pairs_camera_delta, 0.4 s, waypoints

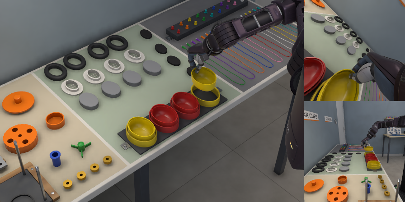R 142 -103 1556, 1 74 67, -66 -50 56, 0, tips 12 33 104, 14 45 105, 5 44 104, -8 35 47, -18 35 43. Base. Camera 1061, -1 -74 -67

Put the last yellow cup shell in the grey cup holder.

position x=+2 y=+15 z=+8 rotation rx=-0.2 ry=-4.2 rz=-3.8 thumb thumb_x=+2 thumb_y=+22 thumb_z=-10 index index_x=+3 index_y=-15 index_z=-7 middle middle_x=+0 middle_y=-7 middle_z=-3 ring ring_x=+0 ring_y=+0 ring_z=+0 little little_x=+0 little_y=+0 little_z=+0 | base forward=+0 left=+0 turn_left=+0.0
